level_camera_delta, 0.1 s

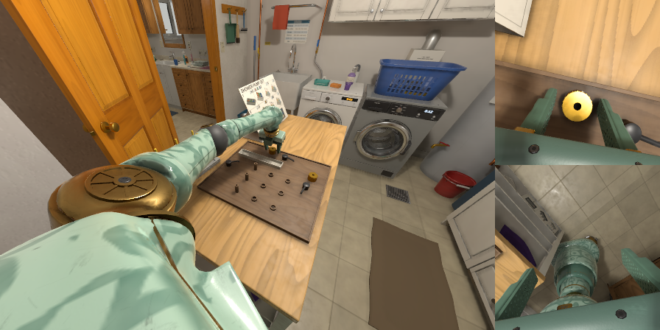R 354 229 22, 0 100 0, 57 0 -82, 110. L 125 458 688, 16 94 31, 87 1 -50, 54. Base. Head 55 39. Camera 489, 0 63 78, 100 0 0

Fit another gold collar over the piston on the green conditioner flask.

R500500500 L500500499500500500480 B500500500
